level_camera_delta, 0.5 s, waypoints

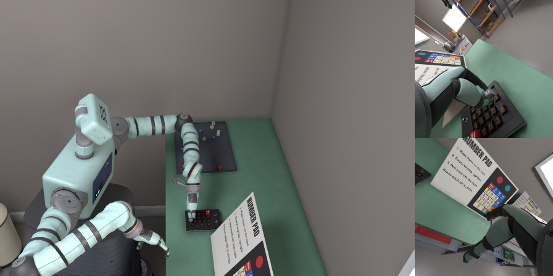R -150 1107 750, 0 100 0, 98 0 -21, 81, tips 13 -10 103, 18 89 104, 3 90 105. L -32 1280 1030, 0 100 -6, -9 6 99, 5, tips 13 -27 104, 13 -51 105, 6 -38 53. Camera 1331, 2 63 77, 100 -3 0

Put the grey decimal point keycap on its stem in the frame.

R500500500 L500502502500500500495t501491498i501509497m500500500
